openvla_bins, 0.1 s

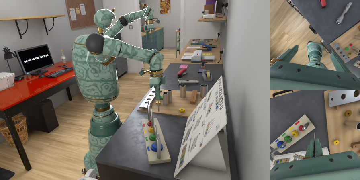R 124 37 970, 13 92 36, 35 -38 86, 5. L 125 -417 1498, 8 92 38, 24 35 -90, 110. Base. Camera 569, -8 -92 -38

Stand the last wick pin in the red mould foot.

117 135 118 128 127 129 0 128 128 128 128 128 128 255 128 128 128
